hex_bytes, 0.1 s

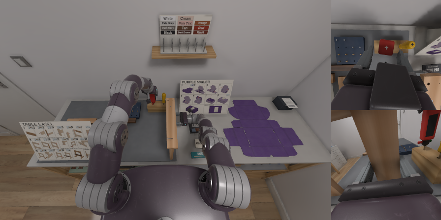R 39 799 513, -100 1 -1, -1 -1 100, 70. L -102 682 666, 6 87 49, 99 2 -16, 69. Base. Head -1 53. Camera 921, 0 80 60, 100 0 0

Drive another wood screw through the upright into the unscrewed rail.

8008008008008008005E27AD8367898008179554BC800800800800800
